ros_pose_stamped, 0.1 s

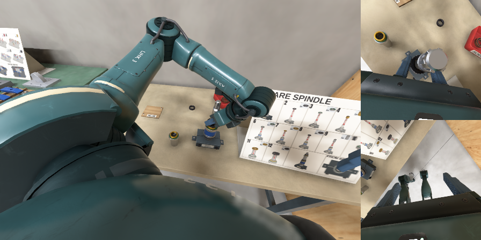R 387 -155 274, 0 0 -100, 0 -100 0, 110. L 421 212 146, 12 55 -82, 98 -22 0, 47. Base. Head 46 46. Camera 85 58 505, 48 50 -72, 72 -69 0
right_pose: {position: {x: 0.3873, y: -0.1546, z: 0.2745}, orientation: {x: -1.000, y: 0.000, z: 0.000, w: 0.001}}
right_gripper: {position: 0.1100}
left_pose: {position: {x: 0.4209, y: 0.2123, z: 0.1458}, orientation: {x: -0.746, y: -0.597, z: -0.231, w: 0.186}}
left_gripper: {position: 0.0468}
base: {forward: 0.0000, left: 0.0000, turn_left: 0.000}
head: {pan: 0.804, tilt: 0.803}

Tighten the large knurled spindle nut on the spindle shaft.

right_pose: {position: {x: 0.3873, y: -0.1546, z: 0.2745}, orientation: {x: -1.000, y: 0.000, z: -0.001, w: 0.001}}
left_pose: {position: {x: 0.4210, y: 0.2126, z: 0.1449}, orientation: {x: -0.839, y: -0.459, z: -0.256, w: 0.142}}
left_gripper: {position: 0.0369}
base: {forward: 0.0001, left: 0.0000, turn_left: 0.000}
